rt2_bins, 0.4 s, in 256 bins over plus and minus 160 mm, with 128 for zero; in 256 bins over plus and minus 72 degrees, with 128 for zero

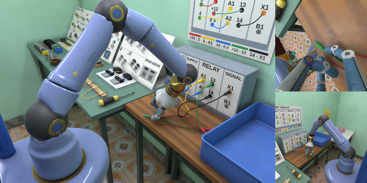R 480 31 36, -17 49 -85, 27 -81 -52, 28, tips 0 28 102, 17 9 147, -16 10 147. Base. Camera -34 -523 582, 53 68 -50, 78 -62 -2

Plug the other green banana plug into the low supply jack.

0 126 134 114 128 128 129 204 128 128 128 128 128 128 128 128 128 128 128 128
